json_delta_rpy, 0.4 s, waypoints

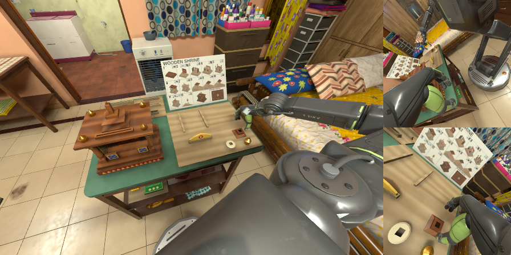R 335 -526 857, -1 0 -100, 95 -30 -1, 65, tips 15 7 125, 24 87 126, 6 87 126, -10 40 66, -21 39 59. L 366 290 1040, -2 1 -100, 23 97 0, 33, tips 15 -23 124, 24 -71 125, 6 -71 126, -10 -40 66, -21 -39 60. Base. Head -34 48. Camera 85 -45 1350, 56 -37 -74, -56 -83 0

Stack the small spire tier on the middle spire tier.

{"right": {"position": {"x": -4.3, "y": -10.2, "z": -30.1}, "rotation": {"roll": -0.2, "pitch": 0.1, "yaw": -0.1}, "thumb": {"thumb_x": 0.2, "thumb_y": 0.3, "thumb_z": 0.0}, "index": {"index_x": 0.0, "index_y": -0.1, "index_z": 0.0}, "ring": {"ring_x": -0.1, "ring_y": -0.1, "ring_z": -0.5}, "little": {"little_x": 0.3, "little_y": 0.0, "little_z": 0.0}}, "left": {"position": {"x": 0.2, "y": 0.1, "z": -0.3}, "rotation": {"roll": 0.0, "pitch": 0.1, "yaw": 0.0}, "thumb": {"thumb_x": 0.7, "thumb_y": -0.8, "thumb_z": -0.2}, "index": {"index_x": -0.1, "index_y": 0.7, "index_z": 0.2}, "middle": {"middle_x": 0.0, "middle_y": 0.1, "middle_z": 0.0}, "ring": {"ring_x": 0.0, "ring_y": 0.0, "ring_z": -0.2}, "little": {"little_x": 0.2, "little_y": 0.0, "little_z": -0.7}}, "head": {"pan": 0.1, "tilt": 0.0}}
